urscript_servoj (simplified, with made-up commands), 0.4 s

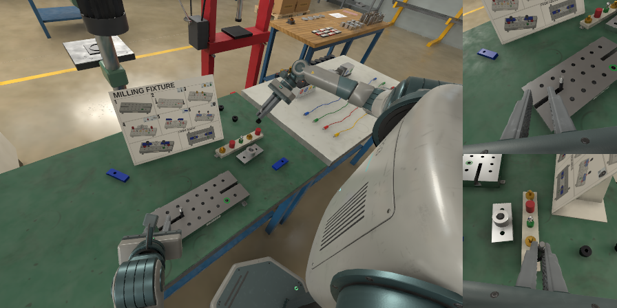R joints -10 63 11 92 -81 75 -69, 485 -528 986, 30 56 -77, 88 -48 0, 9. L joints 5 34 -25 136 -141 73 -1, 479 113 992, 48 -54 -69, -75 -66 0, 28. Torso joints 875. Camera 220 255 1603, 29 -60 -75, -84 -54 10
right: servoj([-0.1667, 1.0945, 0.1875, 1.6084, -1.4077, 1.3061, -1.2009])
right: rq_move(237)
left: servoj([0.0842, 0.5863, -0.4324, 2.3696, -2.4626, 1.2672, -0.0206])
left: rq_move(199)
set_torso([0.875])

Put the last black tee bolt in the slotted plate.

right: servoj([-0.3561, 1.0141, 0.2630, 1.9911, -1.5580, 1.1650, -0.8704])
right: rq_move(255)
left: servoj([0.0850, 0.5855, -0.4331, 2.3695, -2.4637, 1.2683, -0.0201])
